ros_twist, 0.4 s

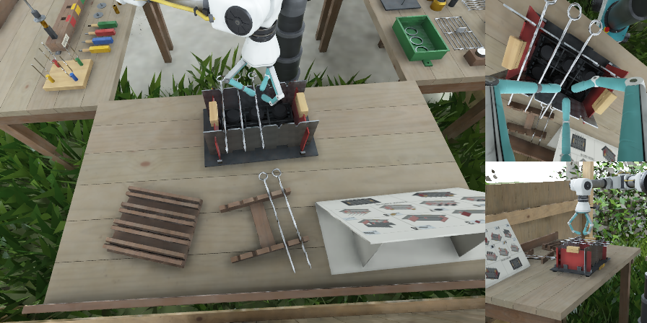R 375 -311 164, 0 1 -100, 30 95 1, 22, tips 0 -17 168, 15 9 168, -15 9 167. Base. Camera 789 -513 697, -43 14 -89, 39 92 -4

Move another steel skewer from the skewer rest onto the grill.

twist: {linear: {x: 0.217, y: -0.025, z: 0.049}, angular: {x: -0.01, y: 0.00, z: 0.13}}
gripper: {position: 0.023}
thumb: {thumb_x: 0.000, thumb_y: 0.000, thumb_z: 0.000}
index: {index_x: 0.000, index_y: 0.000, index_z: 0.000}
middle: {middle_x: 0.000, middle_y: 0.000, middle_z: 0.000}
cmd_vel: {linear: {x: 0.000, y: 0.000}, angular: {z: 0.000}}
